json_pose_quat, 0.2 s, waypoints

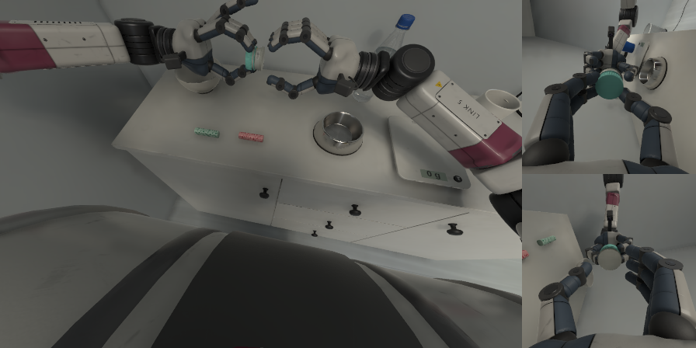R 591 53 206, -6 100 2, 13 -1 99, 51, tips 0 -35 145, 23 32 147, 0 33 147, -23 33 146. L 601 112 207, 0 -100 0, -16 0 -99, 27, tips 0 22 144, 23 -21 146, 0 -22 146, -23 -78 145. Camera 243 13 405, 45 9 -89, 20 -98 0
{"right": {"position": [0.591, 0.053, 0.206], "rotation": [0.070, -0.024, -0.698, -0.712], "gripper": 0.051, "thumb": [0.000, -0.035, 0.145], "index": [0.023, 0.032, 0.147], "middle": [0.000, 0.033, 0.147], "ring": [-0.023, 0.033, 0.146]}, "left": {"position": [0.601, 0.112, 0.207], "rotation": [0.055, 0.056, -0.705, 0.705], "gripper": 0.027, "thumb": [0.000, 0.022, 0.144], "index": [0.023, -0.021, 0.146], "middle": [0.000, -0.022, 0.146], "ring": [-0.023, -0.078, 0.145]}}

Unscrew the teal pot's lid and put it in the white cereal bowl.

{"right": {"position": [0.588, 0.054, 0.205], "rotation": [-0.061, 0.097, -0.702, -0.703], "gripper": 0.050, "thumb": [0.000, -0.035, 0.144], "index": [0.023, 0.033, 0.147], "ring": [-0.023, 0.032, 0.146]}, "left": {"position": [0.600, 0.112, 0.205], "rotation": [0.160, 0.161, -0.689, 0.688], "gripper": 0.012, "thumb": [0.000, -0.013, 0.126], "index": [0.023, 0.012, 0.129], "middle": [0.000, 0.009, 0.133], "ring": [-0.023, -0.079, 0.145]}}
